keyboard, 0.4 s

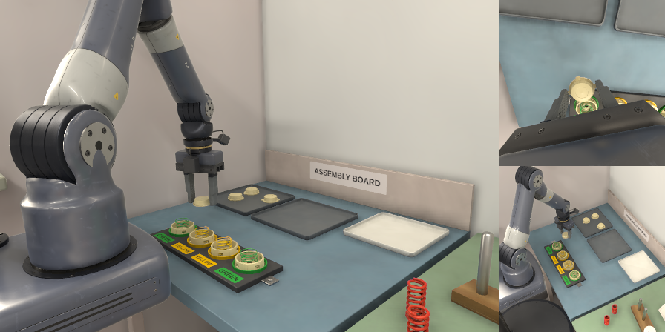R -129 293 921, 0 100 1, 90 0 -44, 53. Base. Camera 365, -1 23 97, 100 4 0

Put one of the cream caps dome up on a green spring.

> a38 f2 s55 x2
